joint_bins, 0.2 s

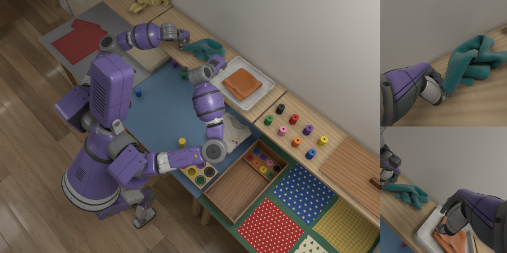R joints 135 42 -72 100 68 -78 47, 588 -112 1273, 34 7 -94, 92 20 34, 30, tips 15 24 125, 21 69 125, 4 70 125, -12 70 122. L joints 128 30 -77 78 62 -93 60, 642 150 1165, 1 1 -100, -96 -29 -1, 3, tips 16 -41 122, 21 -59 124, 4 -59 124, -12 -57 122. Torso joints 429. Base. Camera -102 -640 2353, 33 33 -88, 72 -70 1

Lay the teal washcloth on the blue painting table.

128 128 128 128 128 128 128 80 128 128 128 128 128 128 128 128 128 128 128 128 128 128 128 128 128 128 128 0 128 127 129 128 129 128 128 129 128 128 129 128 128 128 128 128
